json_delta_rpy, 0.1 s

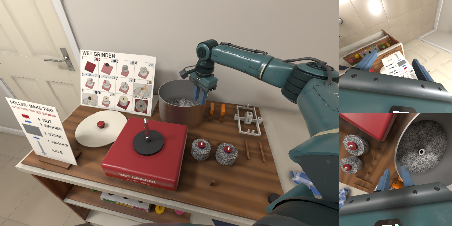R 539 -404 1019, 0 2 -100, 100 8 0, 30. L 408 342 1216, 43 11 -90, 85 30 44, 96. Base. Camera 104 -38 1431, 67 -34 -66, -46 -89 0

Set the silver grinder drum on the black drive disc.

{"right": {"position": {"x": 0.5, "y": -0.2, "z": -5.0}, "rotation": {"roll": -0.2, "pitch": 0.1, "yaw": 0.0}}}
